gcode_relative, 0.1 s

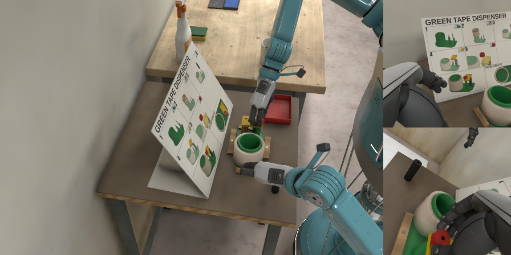R 457 -95 107, 0 0 -100, 56 83 0, 21, tips 15 28 124, 25 63 125, 6 64 124. L 475 164 177, -12 -61 -78, -98 20 0, 96, tips 15 12 123, 21 -106 124, 4 -106 125. Base. Camera 653 776 989, 2 -69 -72, -100 0 -3

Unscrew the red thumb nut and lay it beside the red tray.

T1 G91 G1 X0.3 Y0.4 Z-0.7 A0.2 B-0.1 C4.6 S6.3
